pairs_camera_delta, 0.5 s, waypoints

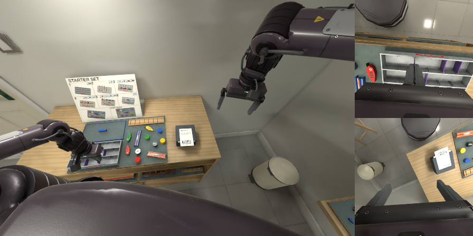R 229 -38 488, 0 61 80, -97 -19 14, 110. L -417 216 642, 0 61 80, -99 9 -7, 1. Base. Camera 1553, 0 -60 -80

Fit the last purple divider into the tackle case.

R: position x=+0 y=+0 z=+0 rotation rx=+0.1 ry=+0.0 rz=+0.0 | L: position x=+1 y=+2 z=+3 rotation rx=+0.1 ry=+0.0 rz=+0.2 grip=-1 | base forward=-1 left=+0 turn_left=+0.0
